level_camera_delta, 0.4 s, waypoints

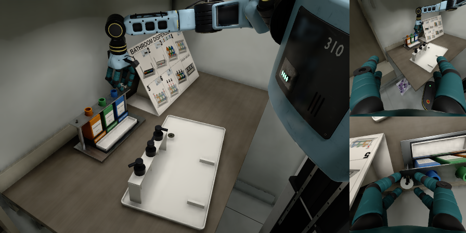R -179 491 796, 0 100 1, -58 1 -81, 25, tips 19 -21 131, 19 21 131, -19 21 131, -19 -21 131. L 44 269 52, -43 37 82, 90 8 44, 112, tips 19 66 131, 19 -66 131, -19 -66 131, -19 66 131. Base. Camera 1506, 3 63 78, 100 -5 0

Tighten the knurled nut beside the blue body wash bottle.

R503500498500383499484t500509498i500489497m500490497r500512497 L500500500500500500500 B500500500
